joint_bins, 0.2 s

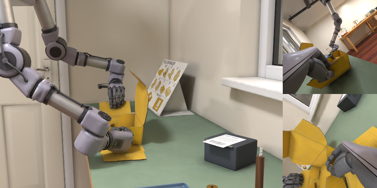R joints 1 7 57 104 -58 -13, 391 -82 864, -1 100 2, 93 1 -36, 0, tips 13 42 122, 21 49 123, 5 45 64, -12 43 56, -28 40 51. L joints 6 21 69 90 -94 -106, 360 222 890, -1 -55 -83, 2 83 -55, 0, tips 15 -39 124, 21 -52 126, 5 -52 125, -11 -50 122, -29 -50 109. Torso joints 725. Base. Camera 367 -1242 1180, 8 98 -16, 100 -9 -1

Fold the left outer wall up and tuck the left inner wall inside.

127 127 132 123 130 135 0 128 128 129 128 129 129 128 128 128 128 128 128 128 128 128 128 128 128 128 128 128 0 128 128 128 128 128 128 128 128 128 128 128 128 128 128 128 128 128 128 128
